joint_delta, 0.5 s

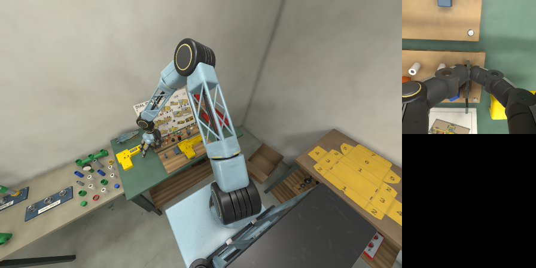R joints 15 50 37 110 -48 36 -39, 661 162 38, 0 3 -100, -4 100 3, 0, tips 0 -12 175, 30 105 172, 0 9 177, -30 105 171. Torso joints 539. Base. Camera 6 165 875, 55 -32 -77, -51 -86 0

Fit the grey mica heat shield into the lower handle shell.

R533455533518536528471500t500512494i500492504m500481491r500490505 B500500500
